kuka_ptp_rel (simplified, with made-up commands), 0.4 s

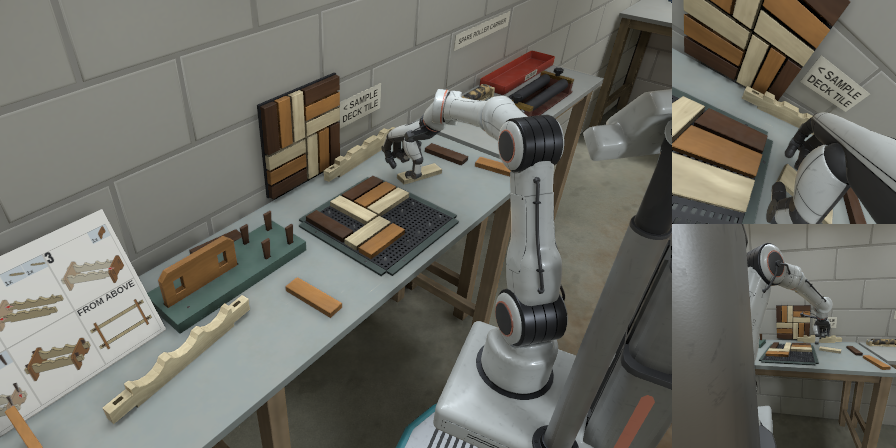R joints 49 17 94 12 43 -48, 539 -447 901, 0 2 -100, 89 -45 -1, 28, tips 23 32 158, 23 102 159, 9 61 104, -14 58 88, -30 56 82. Torso joints 356. Base. Camera 37 882 1787, 38 -70 -61, -88 -48 -1

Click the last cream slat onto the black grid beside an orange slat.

PTP_REL {A1 4.58, A2 4.58, A3 -5.57, A4 -1.95, A5 0.18, A6 3.16}
GRIP(30.4)
SET_ring({ring_x 0.1, ring_y -0.2, ring_z 5.1})
SET_little({little_x 0.0, little_y -0.6, little_z 2.0})
